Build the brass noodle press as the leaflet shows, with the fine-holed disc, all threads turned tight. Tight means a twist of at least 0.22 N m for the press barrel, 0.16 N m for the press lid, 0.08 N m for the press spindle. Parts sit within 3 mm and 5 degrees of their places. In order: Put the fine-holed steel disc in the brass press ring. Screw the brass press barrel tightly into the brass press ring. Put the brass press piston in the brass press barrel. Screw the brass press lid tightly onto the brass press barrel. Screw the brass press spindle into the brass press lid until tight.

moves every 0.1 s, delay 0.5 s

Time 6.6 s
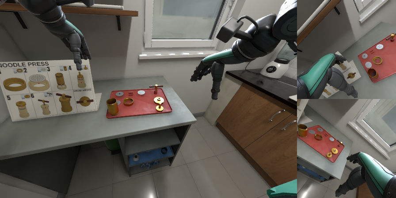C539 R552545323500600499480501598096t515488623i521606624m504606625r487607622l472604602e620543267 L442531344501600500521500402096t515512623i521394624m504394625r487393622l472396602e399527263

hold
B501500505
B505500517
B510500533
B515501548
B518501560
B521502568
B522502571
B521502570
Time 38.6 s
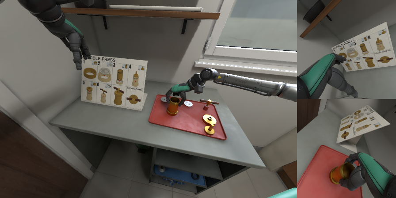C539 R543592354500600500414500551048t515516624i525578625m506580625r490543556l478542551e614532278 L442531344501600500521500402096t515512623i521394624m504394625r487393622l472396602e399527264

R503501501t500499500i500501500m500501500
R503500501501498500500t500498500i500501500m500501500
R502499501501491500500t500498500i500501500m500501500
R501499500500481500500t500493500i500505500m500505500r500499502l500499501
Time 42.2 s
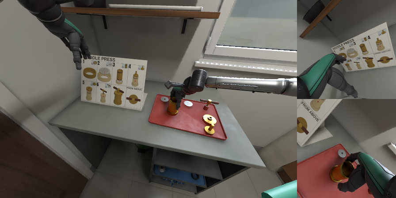C539 R544591353501600500485500599070t515504624i524589625m506590626r490540566l478539560e612523278 L442531343501600500521500402096t515512623i521394624m504394625r487393622l472396602e399527263

R501500501t500504500i500497500m500497500
R500500502499501500500t500506500i500494500m500495500
R499500502499503500500m500495500
R498499502499504500500t500505500i500495500m500495500
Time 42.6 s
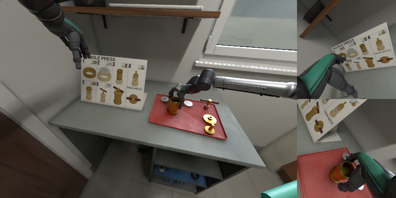C539 R544591353500600501464499593070t515504624i524589625m506590626r490540566l478539560e616526274 L442531343501600500521500402096t515512623i521394624m504394625r487393622l472396602e399527263

R499499501499503500500t500505500i500495500m500495500
R500499501500503500500i500495500m500495500
R500500500500505500500t500504500i500495500m500495500
R500500499500510500500t500504500i500501500m500495500
R500501499499518499500t500507500i499497500m500496499
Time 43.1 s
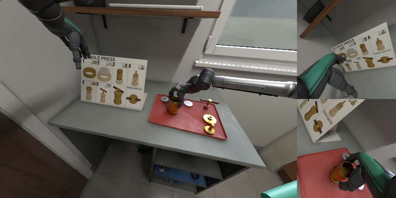C539 R544591354500600500466500594061t515509624i524584625m506585626r490540566l478539560e615526275 L442531343501600500521500402096t515512623i521394624m504394625r487393622l472396602e399527263

R500503499499533499500t502522497i499489499m500490497r500501498l501501498
R499505500499545500500t503535491i498481497m499483495r500500497
R499507500500551500500t504538488i498479496m499481494r500500497l501501497
R500507500500552499500t505540487i498478495m499479494r500500497
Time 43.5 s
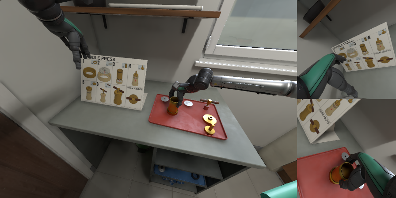C539 R544591354499600499471500596052t515513624i524580625m506580626r490540566l478539560e614525276 L442531343501600500521500402096t515512623i521394624m504394625r487393622l472396602e399527263

R500506500499553499500m500479494r500500497l500500498
R500506500498553499500r500500497l500500498
R500506499498552500500r500500497l500500498
R500507499498552500500
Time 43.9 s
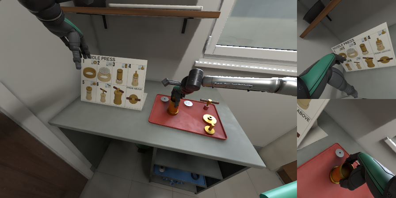C539 R544592354499600499515501599048t514515624i524579625m506579625r490541564l479540558e609524282 L442531343501600500521500402096t515512623i521394624m504394625r487393622l472396602e399527264

R500507499498552500500r500501497l500501498
R500506499498552500500
R500506499498553500500
R500507499498553500500r499501499l500501498
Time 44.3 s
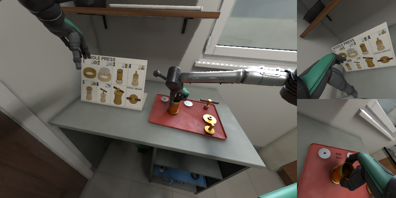C539 R544592355499600500579500561047t514516624i525578625m506578625r490540561l479540555e594522294 L442531343501600500521500402096t515512623i521394624m504394625r487393622l472396602e399527264

R500507499498552500500
R501506499498552501500
R500505499498552501500t505540487m500481495r500502499
R500505500499552500500
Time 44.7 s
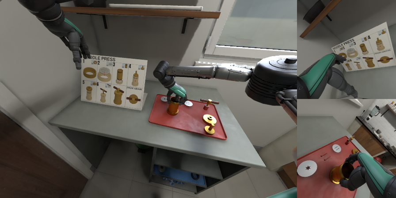C539 R544591355500600501598500481047t515516624i525578625m506578625r490541557l478541553e576528303 L442531343501600500521500402096t515512623i521394624m504394625r487393622l472396602e399527264

R501505500499552500500
R501505500499553501500
R501506500499553501500
R502505500499553501500
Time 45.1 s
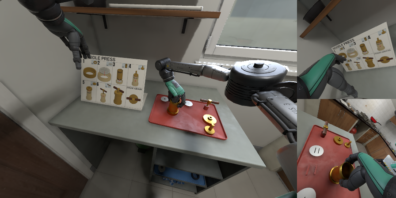C539 R544592355500600500565500424047t516515624i525577625m506577625r490542556l478542551e569530304 L442531343501600500521500402096t515512623i521394624m504394625r487393622l472396602e399527264

R502505499499552501500
R502505499499553500500
R502504500499553500500
R502504500500553501500
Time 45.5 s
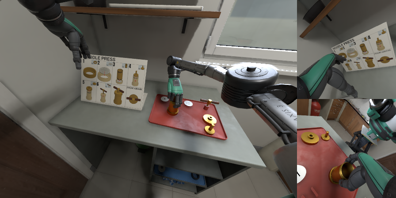C539 R544592355501600500495500400047t516515624i525577625m507577625r490543556l478542551e570533304 L442531343501600500521500402096t515512623i521394624m504394625r487393622l472396602e399527263

R502505499500553501500
R502505499500553501500
R502505499500552501500
R502505499500546501500
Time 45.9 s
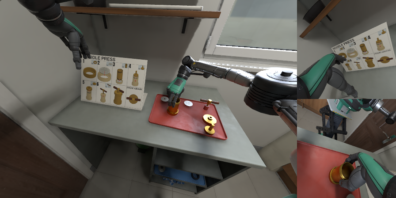C539 R544592355501600500428501431047t515515624i525577625m507577625r490543556l478542551e587533299 L442531343501600500521500402096t515512623i521394624m504394625r487393622l472396602e399527263

R501506499500536501500
R501506499500522501500
hold
hold
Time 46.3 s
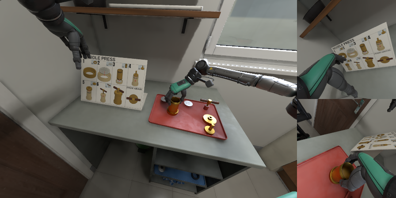C539 R544592355501600499400501500047t515515624i525577625m506578625r490543556l478542551e606532286 L442531343501600500521500402096t515512623i521394624m504394625r487393622l472396602e399527263

hold
R500501500t504527494i497486498m499487497
R501502499t501507500i499497500m500497500
R501502499t500499500i500501500m500501500
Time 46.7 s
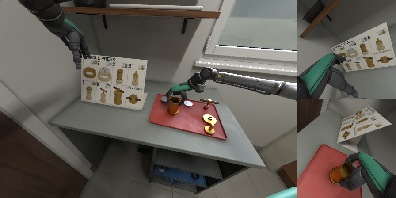C539 R544592355500600500413500550047t515515624i525577625m507578625r490543556l478542551e614531278 L442531343501600500521500402096t515512623i521394624m504394625r487393622l472396602e399527264

R501500499500499500500t500499500i501501500m501501500
R501500499500492500500t500499500i501501500m500501500
R500500500500482500500t500498500i500502500m500502500
R500500500500466500500t500493500i500506500m500506500r500499502l500499501
